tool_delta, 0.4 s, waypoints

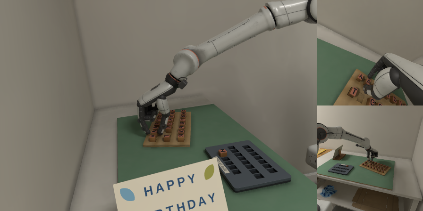R -53 381 795, -4 100 1, -99 -4 14, 13, tips 22 42 177, 22 90 179, 9 61 105, -14 57 94, -30 55 84. Base. Camera 431, -3 34 94, 100 9 0

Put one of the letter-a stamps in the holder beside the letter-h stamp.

R500500502499500499489t500506500i501491500m500500500r500500499l500500500 B500500500
